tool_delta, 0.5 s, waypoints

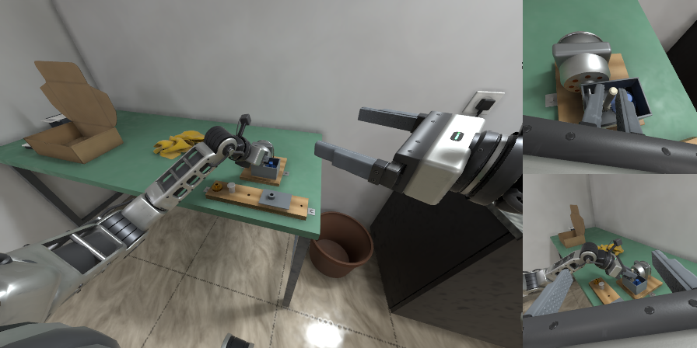R 127 110 238, -66 7 75, 73 -15 66, 110. L 4 328 500, 48 62 62, 79 0 -61, 17. Camera 411, 0 62 78, 100 0 0

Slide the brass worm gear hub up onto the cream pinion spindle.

R500500500 L494494460499501500500
